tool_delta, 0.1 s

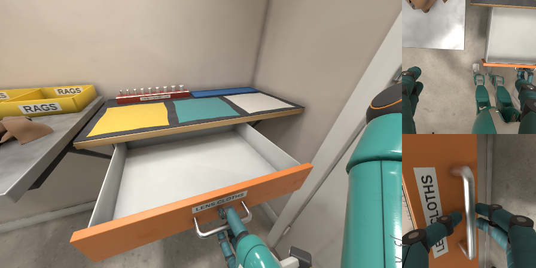R 50 319 145, -25 52 81, 17 85 -50, 17, tips 0 -18 145, 12 16 146, -12 16 146. L -311 -77 143, 1 100 0, 95 0 31, 126, tips 0 75 145, 12 -74 147, -12 -74 147. Base. Head -18 32. Camera 1065, 0 53 85, 100 0 0

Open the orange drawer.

R500500500500500500519t500491501i500510501m500510500 L500500500 E499500
